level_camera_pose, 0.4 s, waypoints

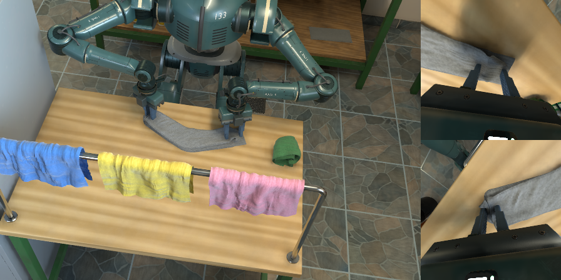R -124 1393 1186, 6 100 -6, 77 -9 -63, 19. L 182 1392 1108, 4 99 -16, 97 1 26, 44. Base. Camera 2210, 6 79 61, 100 -7 0
R469848546506600494577491437019 L546848527504599484597501526044 B500500500

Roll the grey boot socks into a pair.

R469849546506600495577492436009 L546848527504599484597500526044
